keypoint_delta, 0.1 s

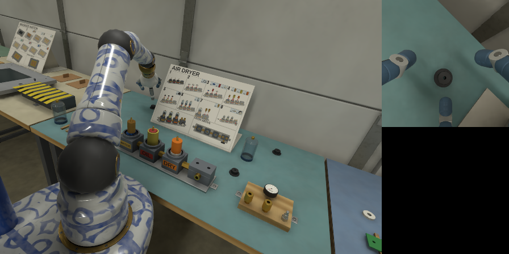R -164 407 1086, 1 79 62, 98 11 -16, 76, tips 0 -46 147, 40 23 147, -40 23 147. Base. Camera 510, 6 48 87, 99 -13 0

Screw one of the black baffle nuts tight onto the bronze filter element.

R500515523496500500505500499t500500500i500500500m500500500 B500500500
